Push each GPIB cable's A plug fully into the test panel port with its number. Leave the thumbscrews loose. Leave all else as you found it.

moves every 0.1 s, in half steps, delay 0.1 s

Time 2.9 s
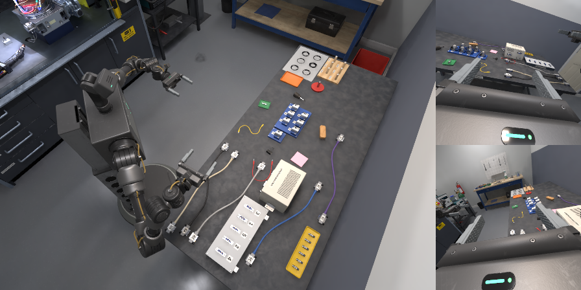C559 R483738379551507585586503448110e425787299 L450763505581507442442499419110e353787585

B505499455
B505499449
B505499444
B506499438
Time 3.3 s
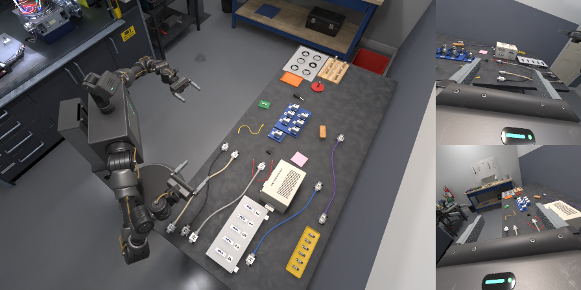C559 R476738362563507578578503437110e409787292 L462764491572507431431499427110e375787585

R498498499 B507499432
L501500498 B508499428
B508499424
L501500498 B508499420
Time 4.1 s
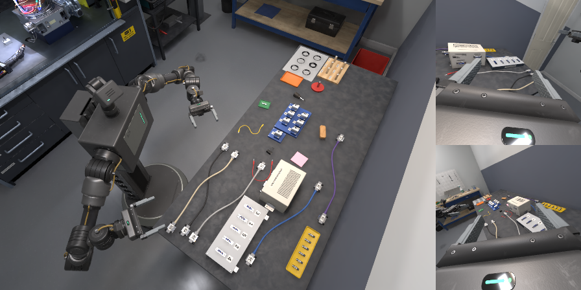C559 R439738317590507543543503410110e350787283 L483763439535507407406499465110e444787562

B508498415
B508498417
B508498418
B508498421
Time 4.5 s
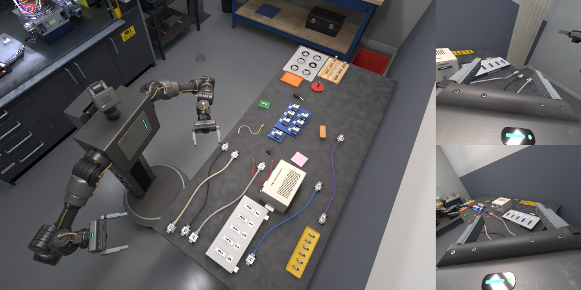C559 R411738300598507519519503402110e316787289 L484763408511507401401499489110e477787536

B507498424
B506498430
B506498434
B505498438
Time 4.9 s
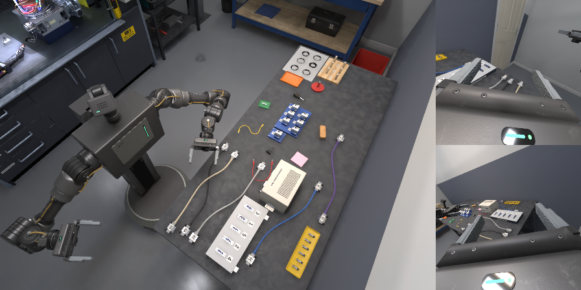C559 R384738291600507497497503400110e289787302 L479764381489507401401499511110e500787507

R502500501 B505498444
B504498450
B504498457
L501500503 B503498465
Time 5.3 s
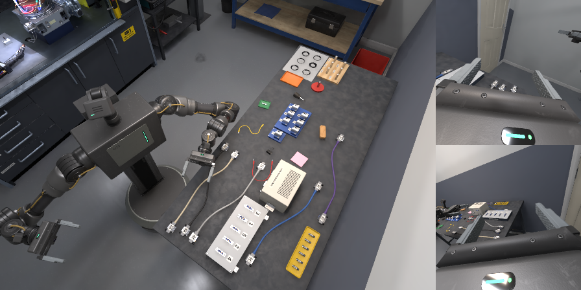C559 R364738289598507482481503402110e270787315 L471764362474507404404499526110e513787482

R502498501 B502498472
B501498480
B501498487
R502500501 L502498504
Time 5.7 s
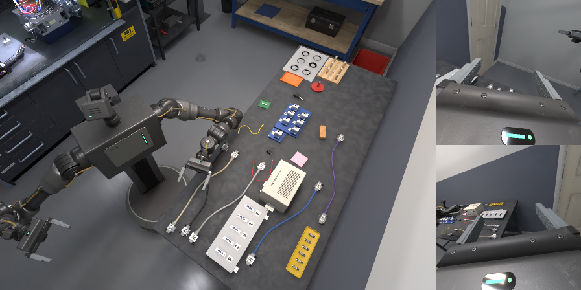C559 R355738289596507475474503403110e262787323 L467763355467507406406499533110e517787470

L502500501
L502500501
hold
hold
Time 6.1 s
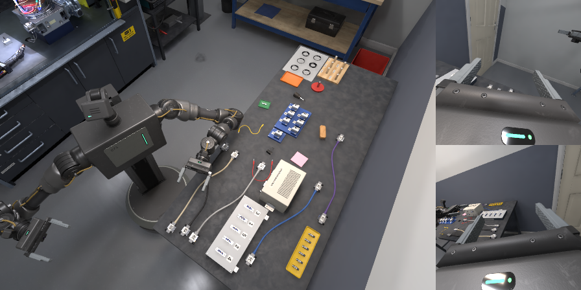C559 R355738289596507474474503404110e261787324 L467763355466507406406499534110e518787469

hold
hold
hold
R517502507504494498460 L496508495503502492460 B500500500
R540502512509486494460 L489520488504504483460
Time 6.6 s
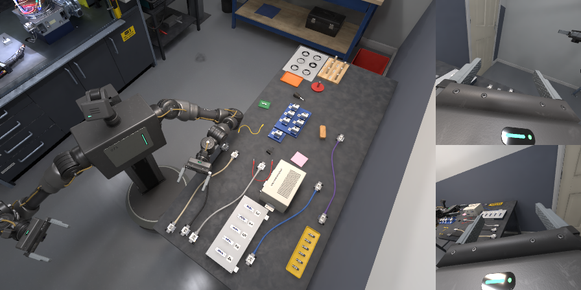C559 R354738289596507474474503404110e261787324 L467763355466507406406499534110e518786469

R560504518515478491460 L483532482506508476460
R575506520518474488460 L481538478508510469460
R582508525520470487462 L480542475509510465460
R585510527520468487500 L478542476509510465470
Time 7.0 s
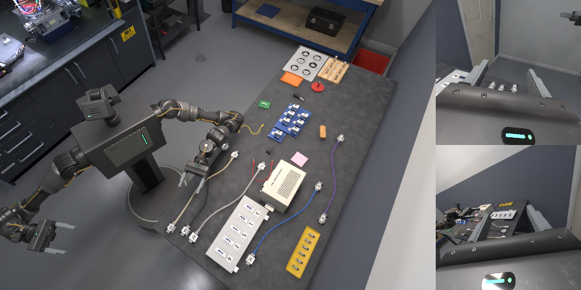C559 R366739293599503488488513402069e263786320 L463769351464516408408512538074e519786462

R588516526517468489500 L478542476509512465500
R594524528512466493500 L480542475509512465500
R597536528507464500500 L480544475510510463500
R595548526499464504500 L480544475511510464500
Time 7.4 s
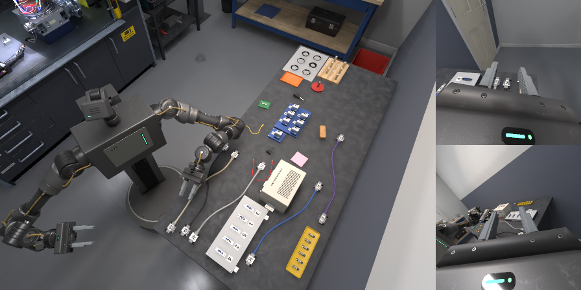C559 R384742298599496511512525404045e270784312 L459778346462531412418532547044e519785450

R586560525492466509500e589514441 L479542477510510466500
R580568524487468513500 L481540478509510465500
R571572520482472517500 L481540478509510465500
R563572517476474518500 L483538479509510468500
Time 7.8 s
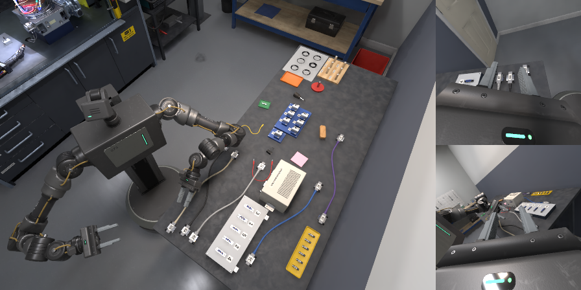C559 R403754303593503535534523409045e287785299 L455787341466545417432549555044e519782436

R558574517474476519500 L485530483508508474500
R555572515475476520500 L492520487505506482500
R555572515475478520500 L496512495502502489500
R555572515472478520500
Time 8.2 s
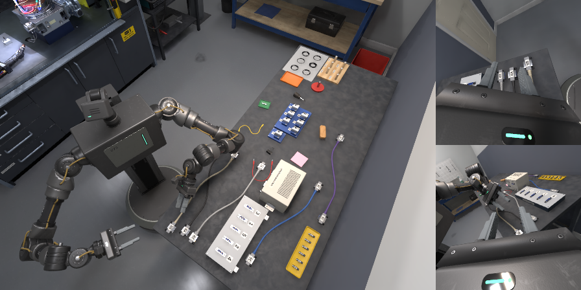C559 R415769306584521550548513413045e304783291 L452793337471555422446558561044e517780425

R553572513472478520500
R552570512475476520500
R553572511475476520500e590460480
R553572511474478519500e588454483
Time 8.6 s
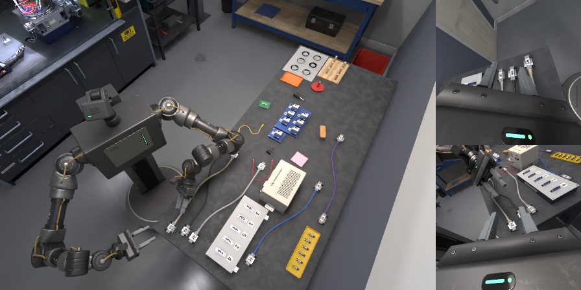C559 R427784309571542557561505421045e322778285 L452794337472556422446559561044e516779424

R553570511474478519500e587448488
R553570511474478519500e592442491
R552570508474478519500e597442499
R552572508474480519500e600448508
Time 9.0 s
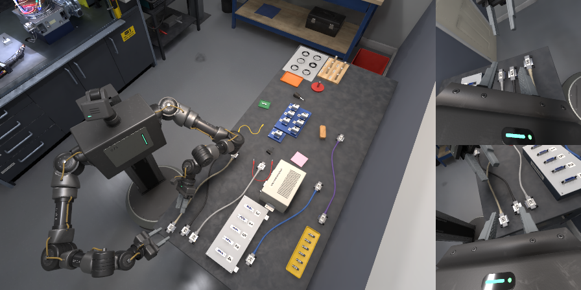C559 R438799311554561559573501432045e341768283 L452794337472556422446558561044e516779424

R548576510477482516500e596460515
R543580514481484514500
R528570516487490508500
R516552515
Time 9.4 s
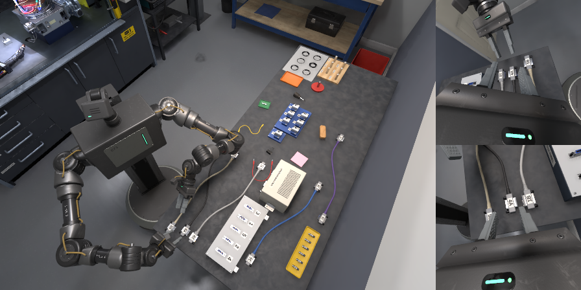C559 R448815313538575554582500443045e360760285 L452794337472556422446558561044e516779424

R504530508
R501510503
hold
hold
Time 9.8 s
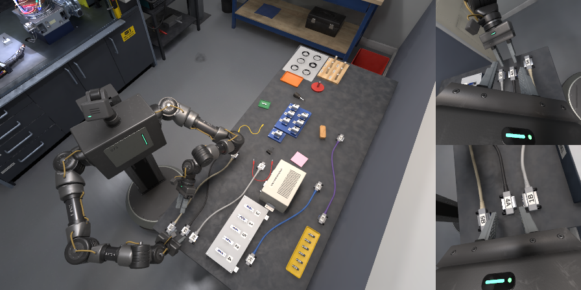C559 R450822315536577553583500444045e364763287 L452794337472556422446558561044e516779424

hold
hold
R506510509
R514522519502502501500
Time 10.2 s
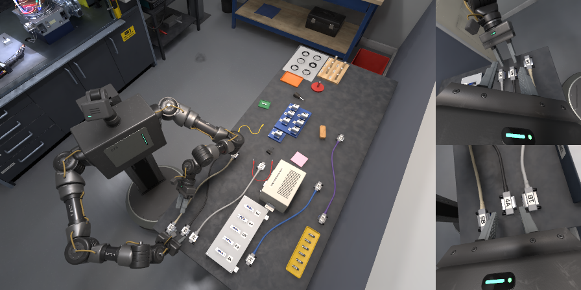C559 R450822315536577553583500444045e364763287 L452794337472556422446558561044e516779424

R518530524
R517530521
R513528520
R510524518
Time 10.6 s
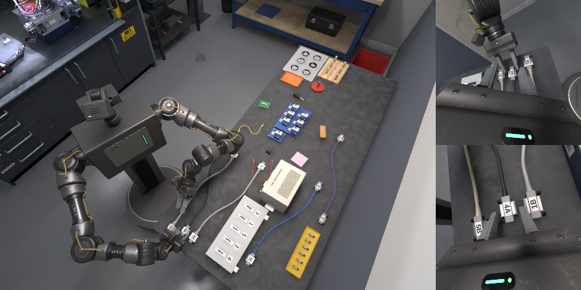C559 R454828320536577553582501443045e367767289 L452794337472556422446558561044e516779424

R506514509
hold
hold
R499498502500500500460
R499498502500500500460
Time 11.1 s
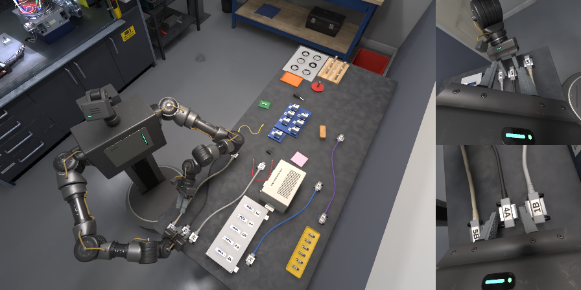C559 R455831321536577553582501443045e369769290 L452794337472556422446558561044e516779424

R500500500500500500460
R500500500500500500464
hold
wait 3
R500478500
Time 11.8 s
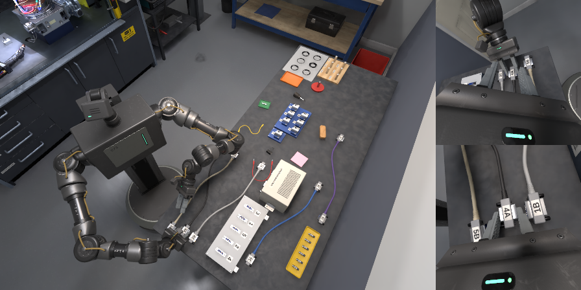C559 R455831322536577553582501443035e369769290 L452794337472556422446558561044e516779424

R500454500
R500424500502500501500
R496412502506502506500
R491426503513508516500
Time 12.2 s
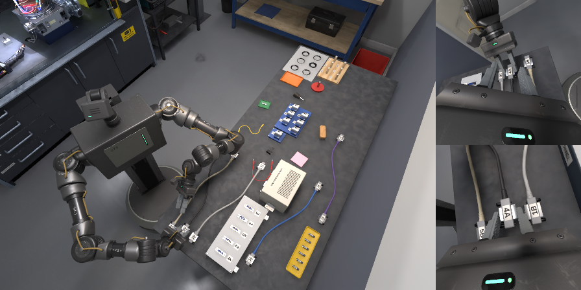C559 R455822322536577553582501443035e368764289 L452794337472556422446558561044e516779424

R490454505518510524500e517456504
R490474505523512527500e521458504
R490480505523512527500e520464506
R488484504521512526500e517472507
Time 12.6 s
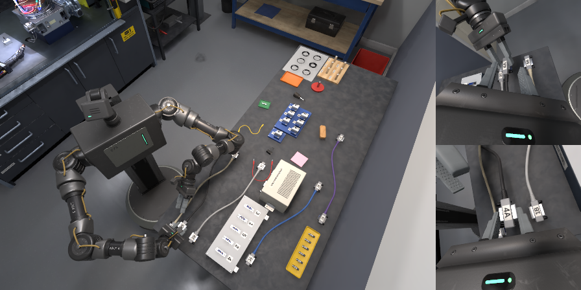C559 R453811323528575560577520439035e372755289 L452794337472556422446558561044e516779424

R488484504521512526500e517472507
R490484505523512527500e521478511
R490484505523512527500e519478510
R490486505521512526500e516482508
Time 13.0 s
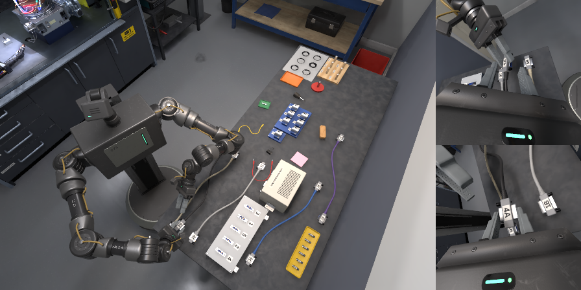C559 R451808324520569569565543438035e376749291 L452794337472556422446558561044e516779424

R490484505521512526500e516484508
R487484506523512527500e513486509
R488482504521512526500e512488508
R490484505521512526500e512496510
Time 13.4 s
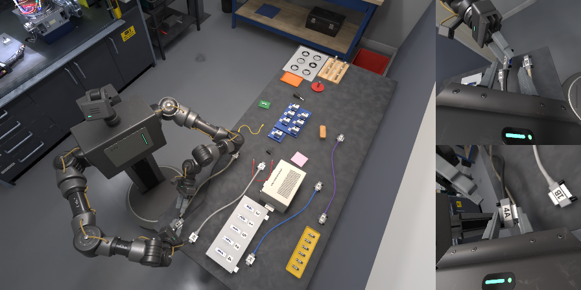C559 R448805325514561578549564441035e379745293 L452794337472556422446558561044e516779424

R492486504520512525500e511498509
R492488504516510520500e505500503
R495490504513506513500e502498501
R496494502
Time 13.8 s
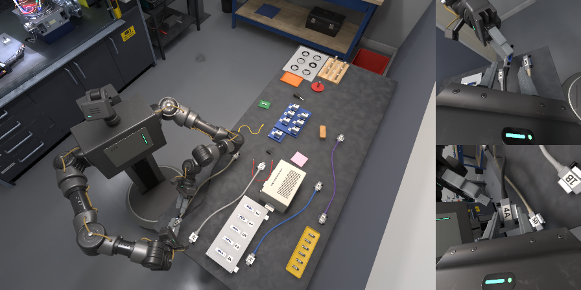C559 R447802325510553584532578447035e381744294 L452794337472556422446558561044e516779424

hold
hold
hold
L493510486
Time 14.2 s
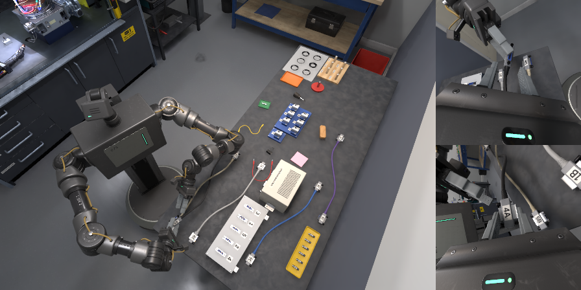C559 R446801326509551586530581449035e381744294 L452794337472556422446558561044e516779424

L486522470
L481530459
L482530457
L485526461
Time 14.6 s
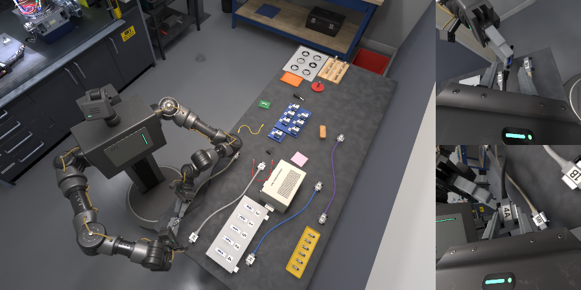C559 R446801326509551586530581449035e381744294 L449798332472556422446558561044e513784421

L489520469
L492512483
hold
L500500500
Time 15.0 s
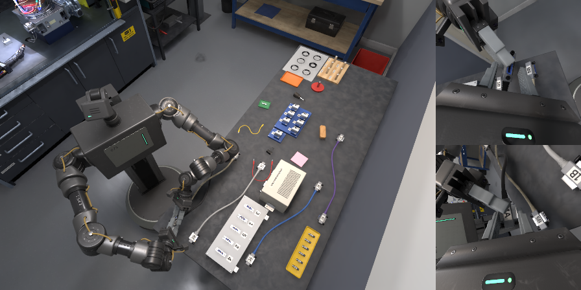C559 R446801326509551586530581449035e381744294 L447802325472556422446558561044e509788417

L500500500499500502460
L500500500500500500460
L500500500500500500460
L500498500500500500470
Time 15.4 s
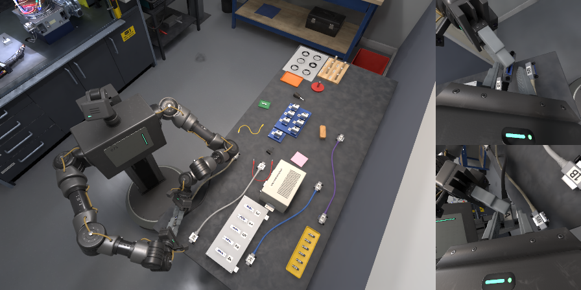C559 R446801326509551586530581449035e381744294 L447802325472556422446558561030e509789417

hold
hold
hold
hold
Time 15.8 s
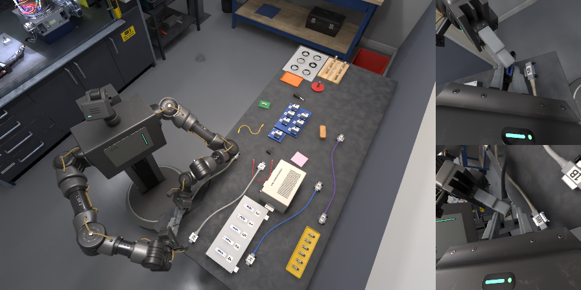C559 R446801326509551586530581449035e381744294 L447802325472556422446558561018e509789417

hold
hold
R500500500500500500525
hold
hold
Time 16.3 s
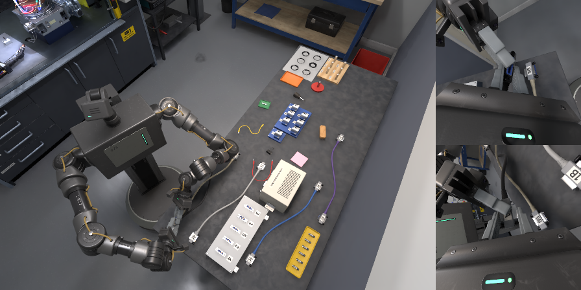C559 R446801326509551586530581449042e381744294 L447802325472555422446558561018e509789417

hold
hold
hold
R488498492 L508500505500500500500
R471496479 L526502515502496501500
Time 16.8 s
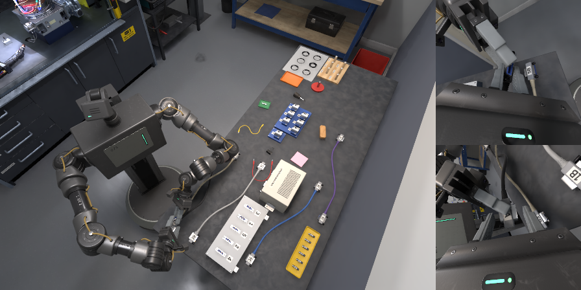C559 R446801326509551586530581449060e381744294 L447802325472555422446558561018e509789417

R455492463496498495500 L538504511501488506500
R448490456488494485500 L539502495501476510500
R448490456482490476500 L535500480502468511500
R451488458478488471500 L534500474503464514500
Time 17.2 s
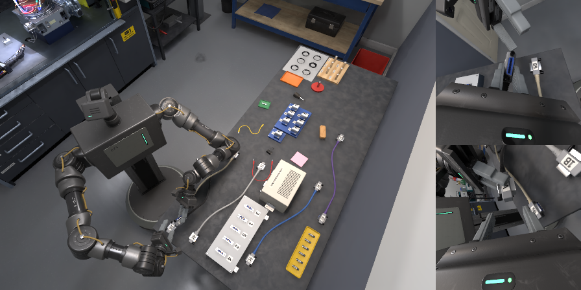C559 R438800319510553584534577447060e373741290 L454803326476554419438556556018e511790422

R456488462478486471500 L535500475503464514500
R459488464478486471500 L537502476501464513500
R461488465477486473500 L537500476501464513500
R461488465477488473500 L535500475503464514500
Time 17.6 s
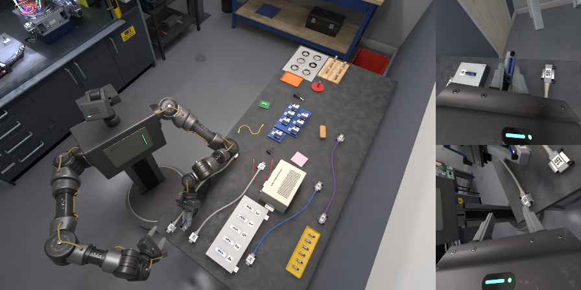C559 R429798311515563576554559440060e359735285 L461803321492554416421548538018e509790419

R466488468480490475500 L535500475503464514500
R473492475486492481500 L534502477503464514500
R484494485490494489500 L536502478503464514500
L536502478503464514500e496466459
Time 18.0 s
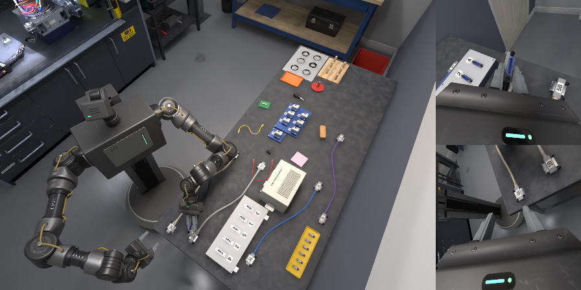C559 R422796305521570568567540437060e347731282 L468803316508555417409539517018e507788413

L536502478503464514500e501446458
R500500500 L534502477503464514500e505434456
L534502477503464514500e499432454
L536502478502462516500e495432453
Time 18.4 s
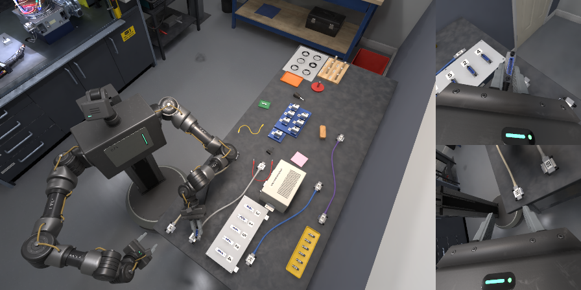C559 R421796304522571567569537438060e346730282 L476804311523558422404529494018e506779405

L535502480502464516500e488434456
L535502480503464514500e480438454
L532502480503464514500e476434453
L532502480502462516500e476438456
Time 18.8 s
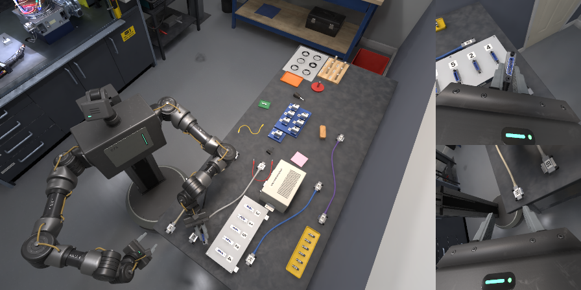C559 R421795304522571567568538438060e346730282 L483805306536562430407519469018e504766396

L535502480502462516500e470438459
L532502480503464517500e466442461
L532502480503464514500e464444460
L531502482503464514500e459450464
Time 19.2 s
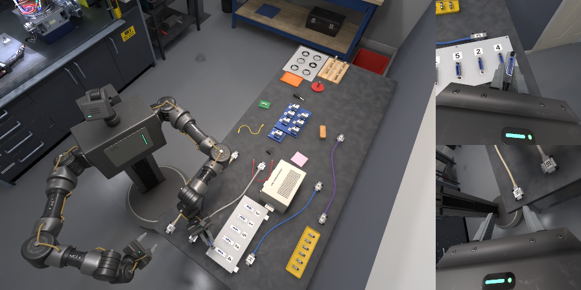C559 R421796304522571567568538438060e346730282 L490805302546567442416510446018e499753387

L531502482502462516500e458454463
L531502482502464516500e456458464
L530512484503466514500e454472465
L523528487502472511500e459496468
